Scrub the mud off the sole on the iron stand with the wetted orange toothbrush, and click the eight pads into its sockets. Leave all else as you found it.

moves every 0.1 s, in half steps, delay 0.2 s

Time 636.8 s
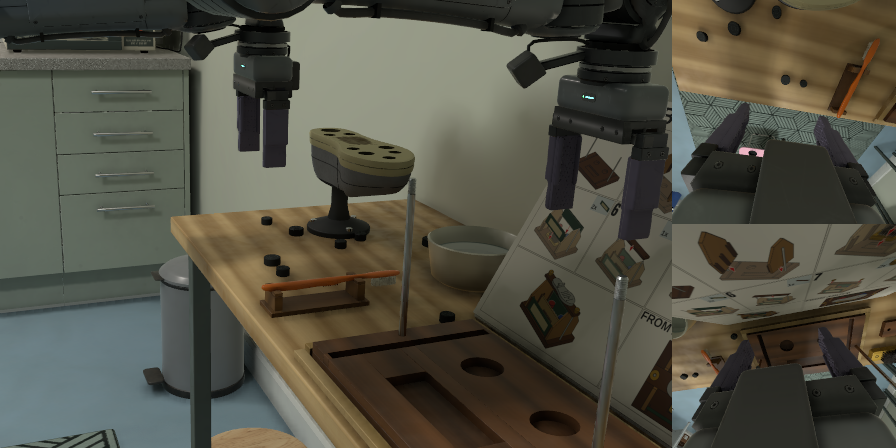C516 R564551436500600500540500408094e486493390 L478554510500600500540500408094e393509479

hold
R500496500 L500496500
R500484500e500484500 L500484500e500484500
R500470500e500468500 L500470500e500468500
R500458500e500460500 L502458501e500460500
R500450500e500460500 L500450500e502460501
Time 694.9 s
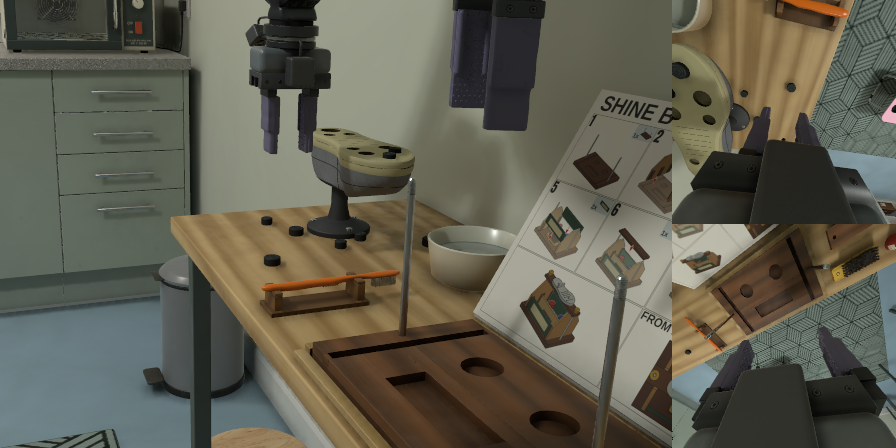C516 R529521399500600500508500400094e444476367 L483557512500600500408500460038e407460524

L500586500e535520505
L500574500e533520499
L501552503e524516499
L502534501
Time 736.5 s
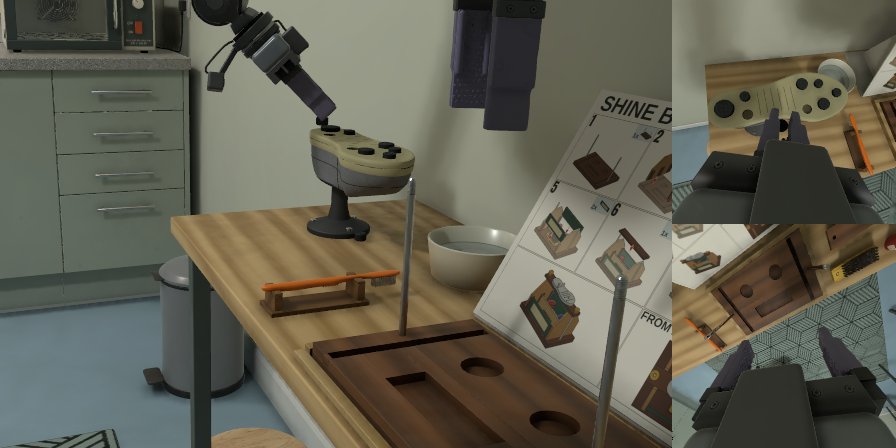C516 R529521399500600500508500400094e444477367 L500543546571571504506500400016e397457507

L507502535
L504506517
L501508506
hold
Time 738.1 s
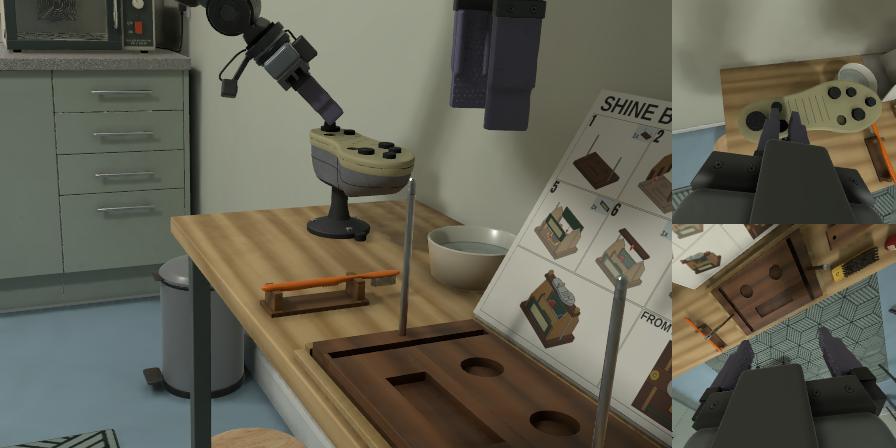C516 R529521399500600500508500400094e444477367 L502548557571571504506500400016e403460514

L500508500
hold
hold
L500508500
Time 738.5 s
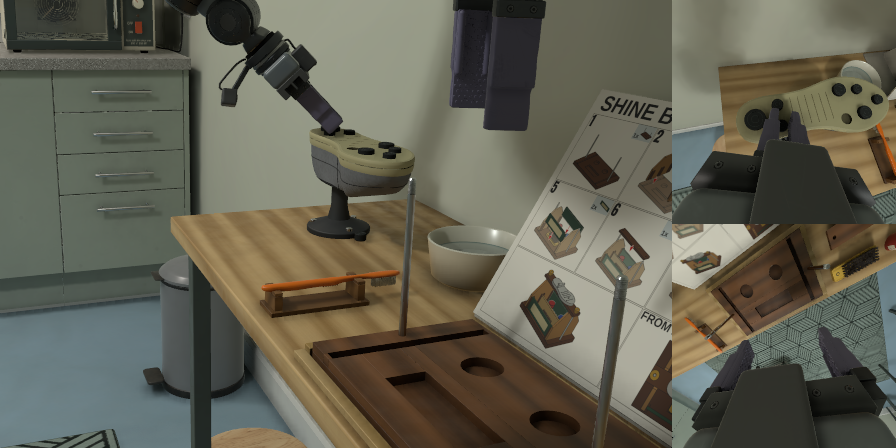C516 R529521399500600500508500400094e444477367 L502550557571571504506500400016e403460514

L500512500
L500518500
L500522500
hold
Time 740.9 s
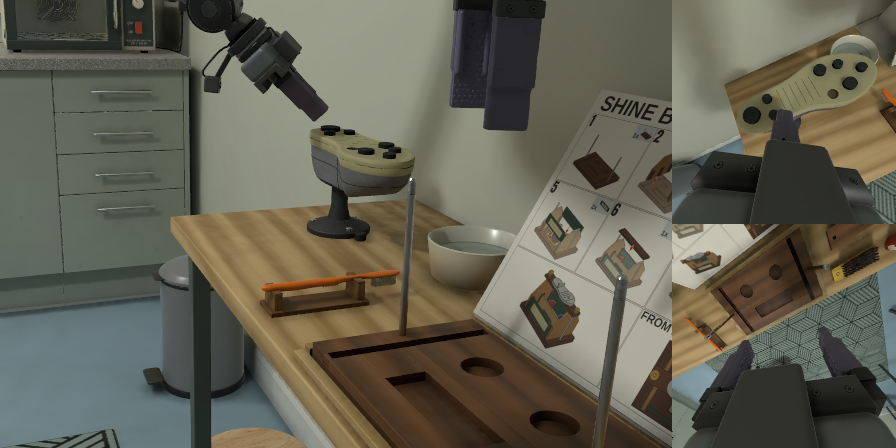C516 R529521399500600500508500400094e444476367 L495546550571570507479531407000e394453511

L488528485548536502500
L489528484548536502500
L487528483546536502500
L486526484546536502500
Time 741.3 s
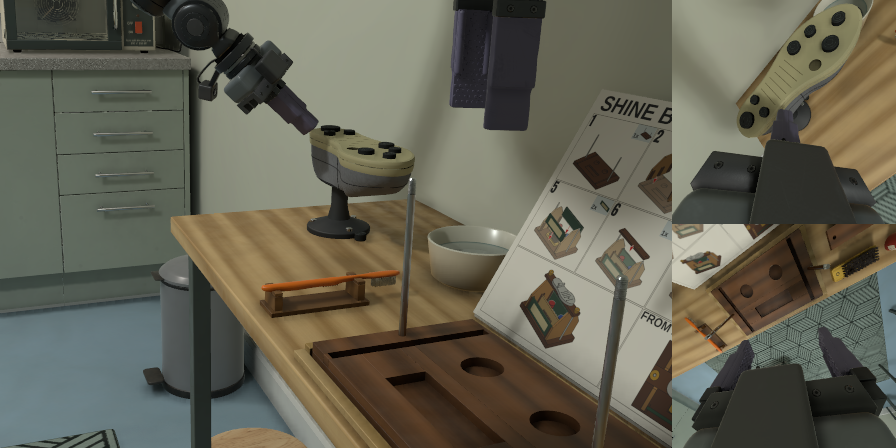C516 R529521399500600500508500400094e444476367 L493552546573567512455560433000e394452512

L488526485547534503500
L490528482547534503500
L492528483547534503500
L495526485547534503500
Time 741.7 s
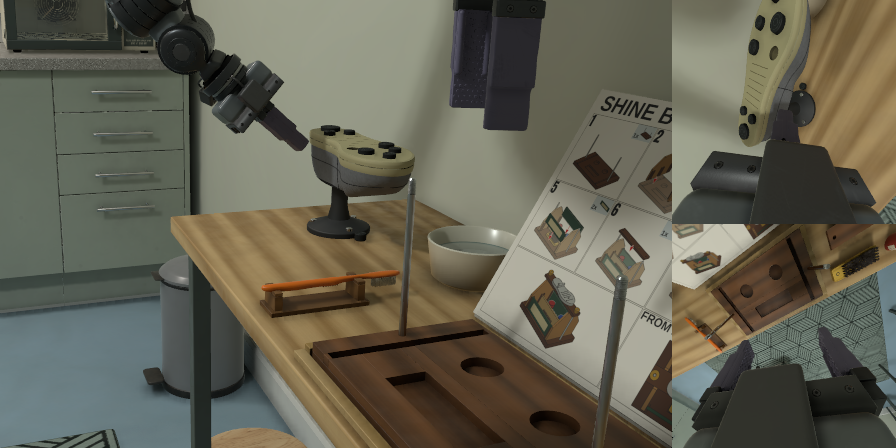C516 R529521399500600500508500400094e444476367 L490558543575564515441576472000e395453514

L501526487549532504500
L504528486551528505500
L509526485551526505500
L509526485552526507500
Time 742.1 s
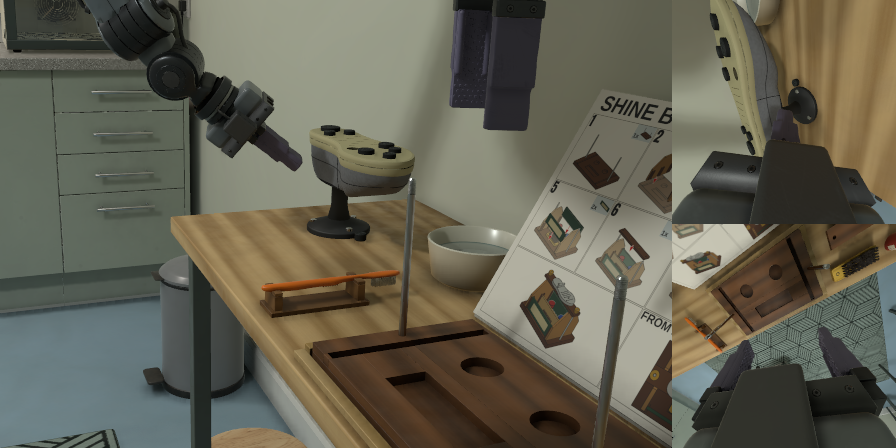C516 R529521399500600500508500400094e444476367 L489564540577560519437576517000e399456515

L511526486552526507500
L511526486552526507500
L511526486552526507500
L513528487551526505500
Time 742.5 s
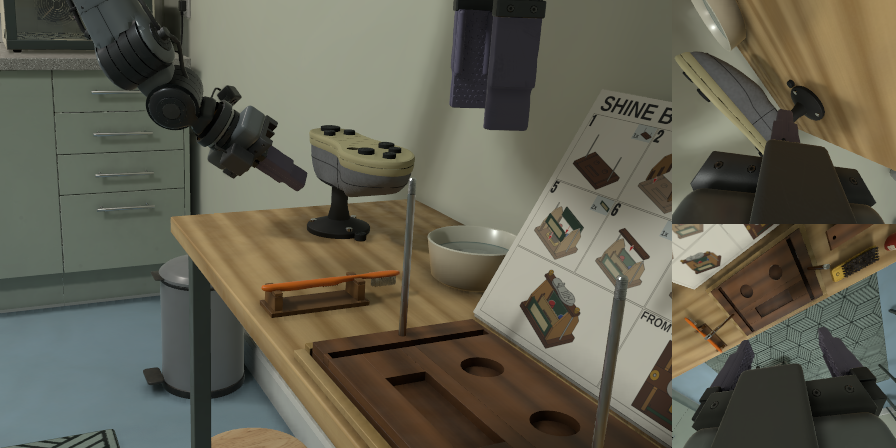C516 R529521399500600500508500400094e444476367 L492570536580554527442554562000e405462513

L516528493546522505500
L523530500543518506500
L528532508541514506500
L530532512535510505500
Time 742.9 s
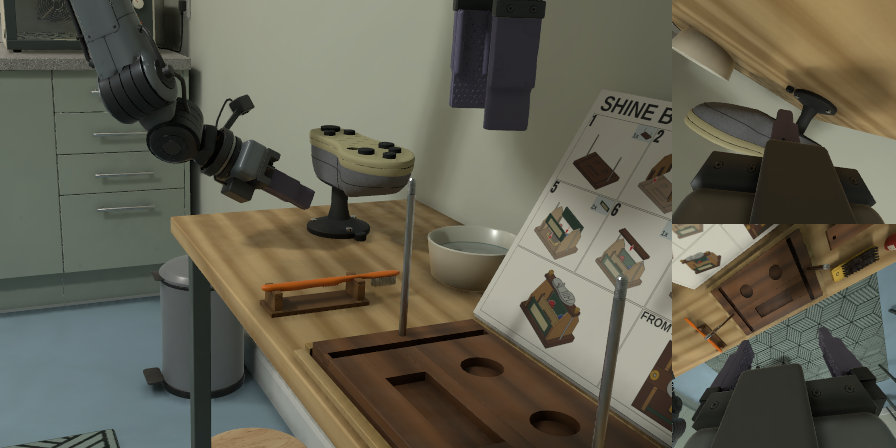C516 R529521399500600500508500400094e444476367 L495576534582547531452528583000e416470510

L524526510528508503500
L518518509520506503500
L510512506511502502500
L505508503506500501500
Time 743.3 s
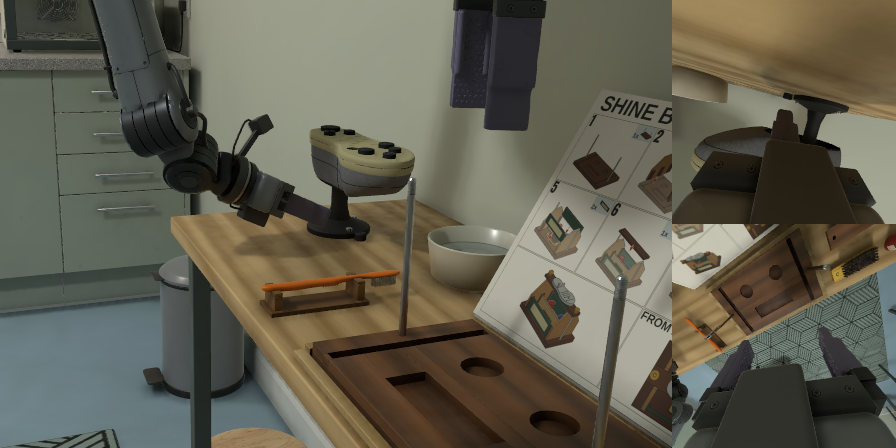C516 R529521398500600500508500400094e444476367 L501582536584541536459504591000e431476506

L503504499
hold
hold
hold
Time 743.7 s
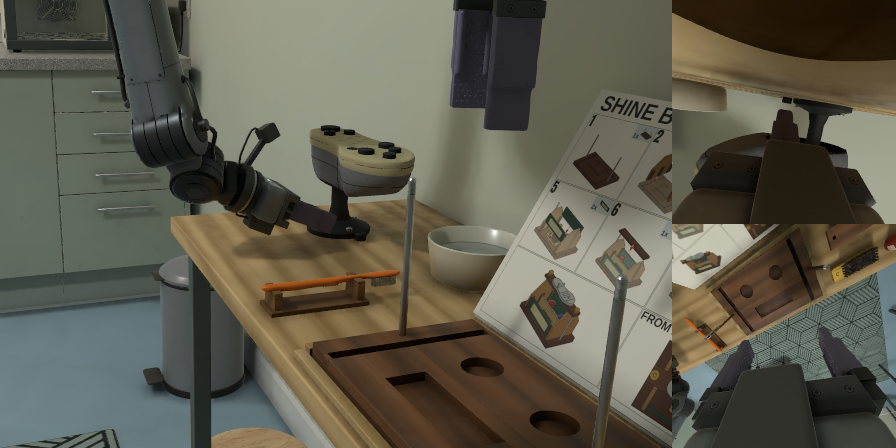C516 R529521399500600500508500400094e444476367 L502583537584541537460500592000e434477505

hold
L512500507501502498500
L525502513503502495500
L540502520504500493500
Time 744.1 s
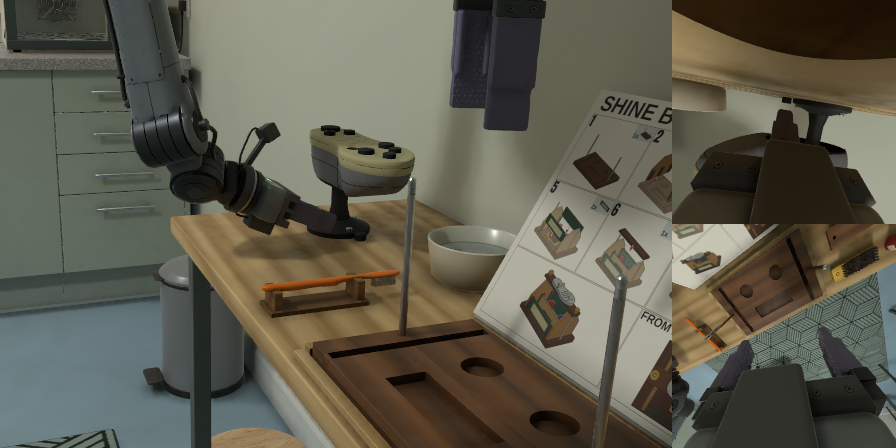C516 R529521398500600500508500400094e444476367 L502583537584541537460500592000e435477505

L547504519503500492500e573512496
L542502519503500492500e571508499
L535502515
L529502513501500498500
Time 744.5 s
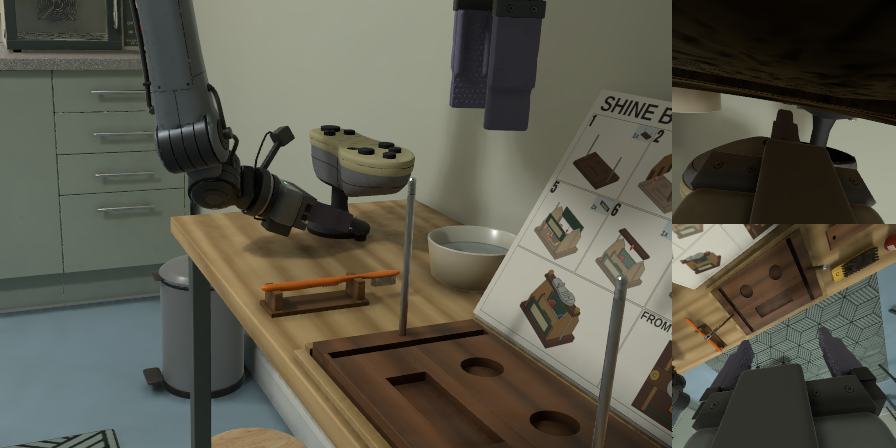C516 R529521399500600500508500400094e444477367 L511584541586535537460500592000e450479505

L529502513501500498500
L523504509500500500500
L511506505498500503500
L502508504497500508500
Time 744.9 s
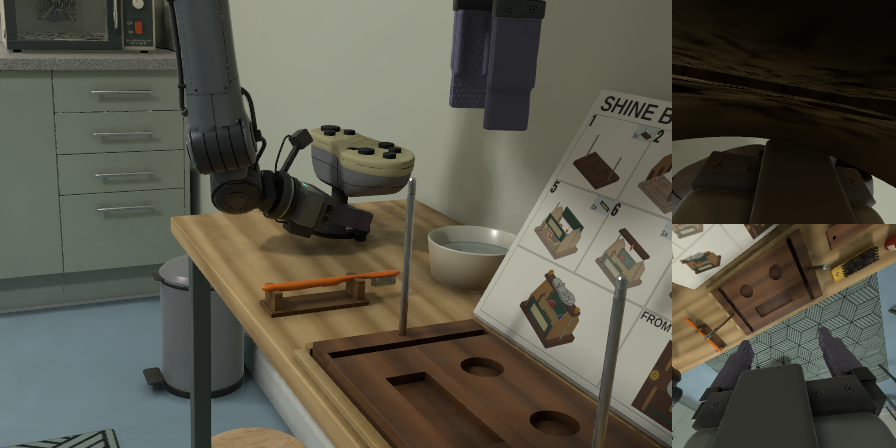C516 R529521399500600500508500400094e444476367 L518584544587533537460500592000e460479507

L499508502497500508500
L500506500
L501504498499500502500
L501502498499500502500
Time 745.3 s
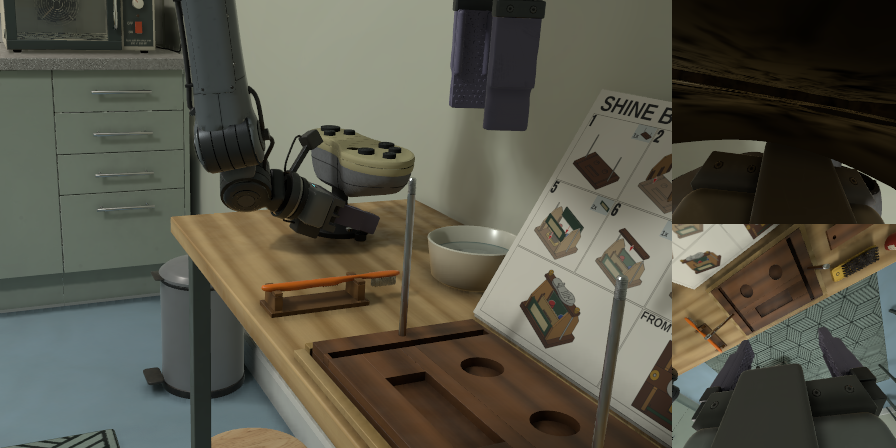C516 R529521399500600500508500400094e444477367 L518586545585537537460500592000e458479507

hold
hold
hold
L493500496
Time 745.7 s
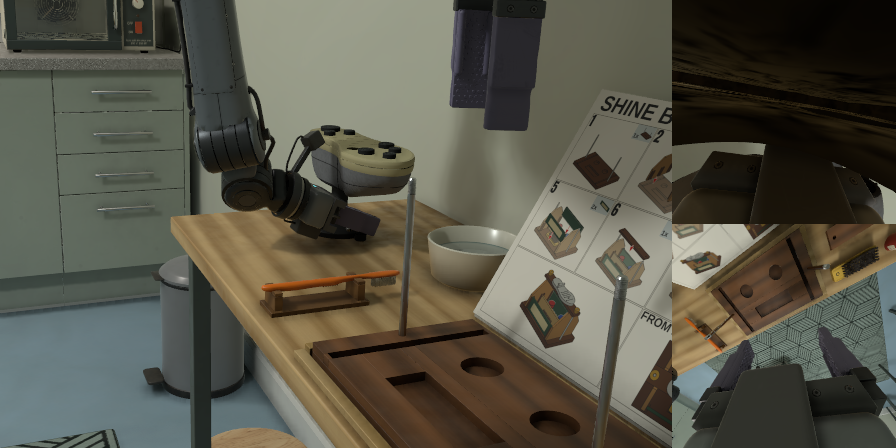C516 R529521399500600500508500400094e444477367 L518586545585538537460500592000e457479507

L485502491
L480502487499498502500
L478504486
L473504486498498503500
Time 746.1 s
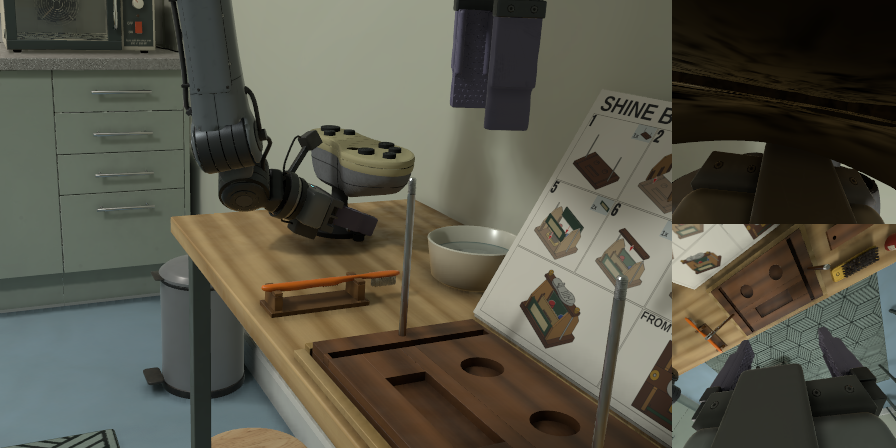C516 R529521399500600500508500400094e444476367 L516586544585538537460500592000e455479506

L471504482497496505500
L467504482496494507500
L468504480495494509500
L468504483496494510500
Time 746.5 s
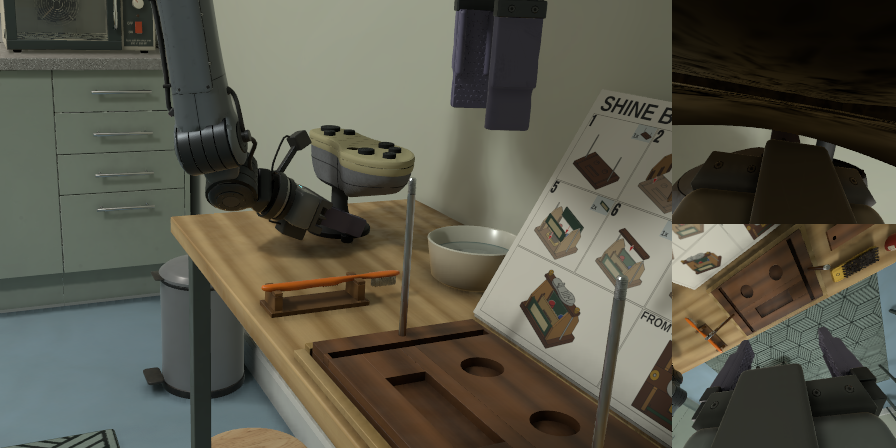C516 R529521399500600500508500400094e444477367 L511586541583540539458500591000e446479505

L468504483497492508500
L470502484496494507500
L473502483496494507500
L480500490
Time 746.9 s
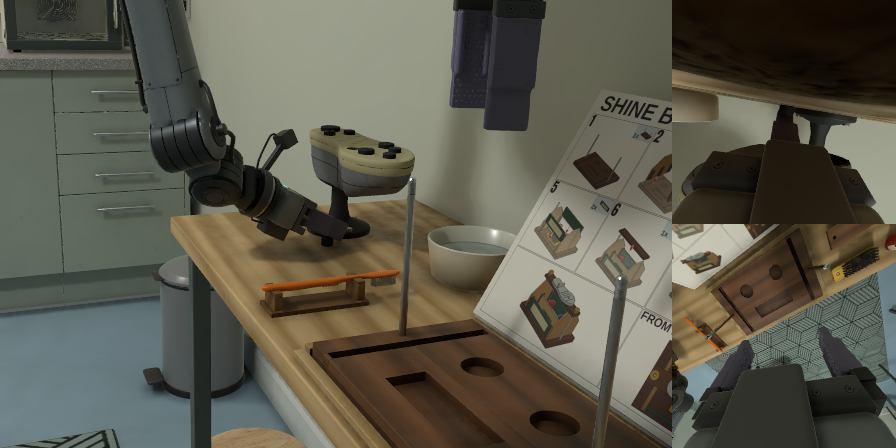C516 R529521399500600500508500400094e444477367 L504587537578547542453500588000e436477504

L489500491499498502500
hold
hold
hold
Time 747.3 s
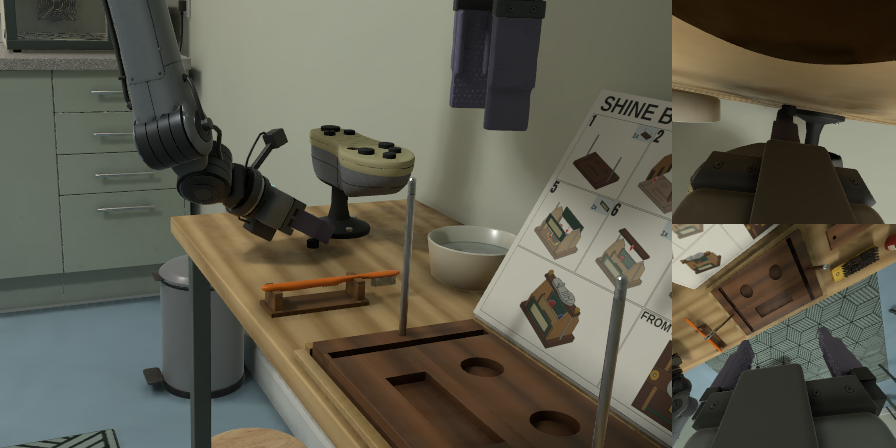C516 R529521399500600500508500400094e444477367 L501587534576550543451500587000e433477504

hold
L502488501499500502500
L502476501498500503533e457486513
L498480503496498507500e453482518
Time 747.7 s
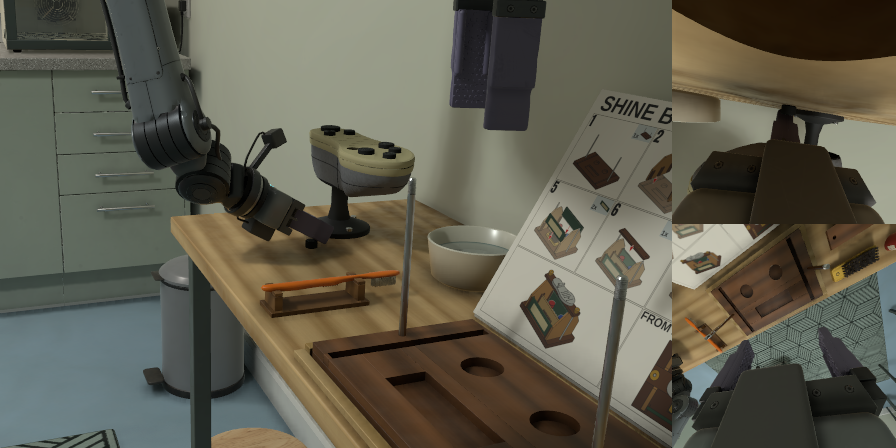C516 R529521398500600500508500400094e444477367 L501586534575550543451500587000e431476505

L498490499491498515500e457482528
L495494497484496526500
L488496497479494534500
L487498494477494537500
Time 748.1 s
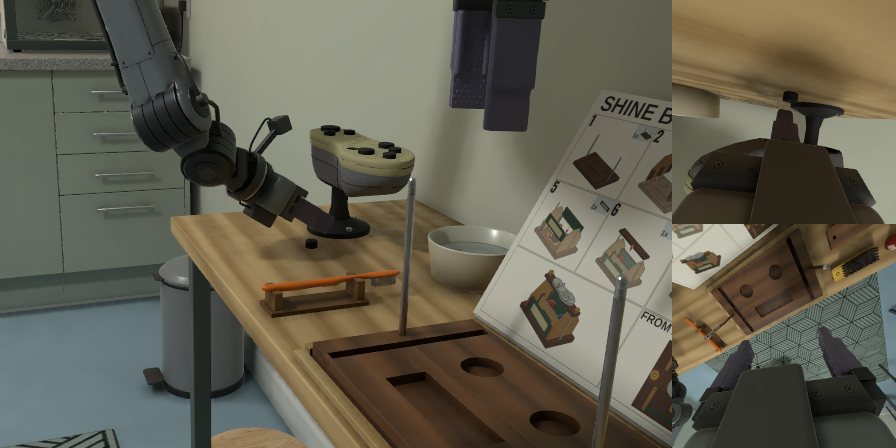C516 R529521398500600500508500400094e444476367 L500583535570559541449500586009e421471511

L490496494477496537500
L491496495482496529500
L490496496487498520500
L495498497493498512500
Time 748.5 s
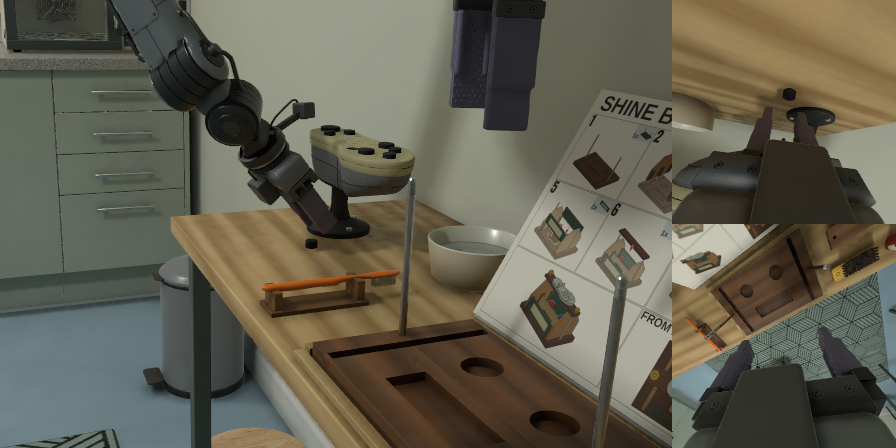C516 R529521399500600500508500400094e444476367 L498582533547583531445500584033e415467519

L497500501496498507500
hold
hold
hold
